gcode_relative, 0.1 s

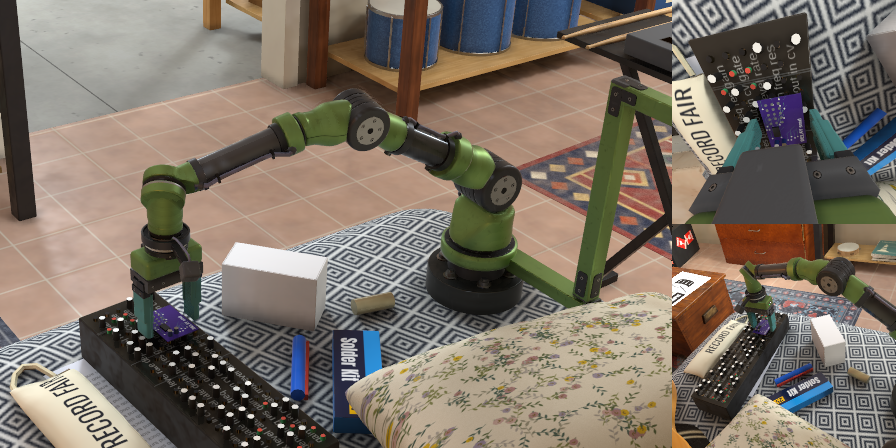R 565 -83 663, 0 0 -100, -100 -5 0, 70. Camera 1250 1140 1624, -55 -67 -49, -79 61 5

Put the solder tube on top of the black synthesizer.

G91 G1 X-1.7 Y0.6 Z10.8
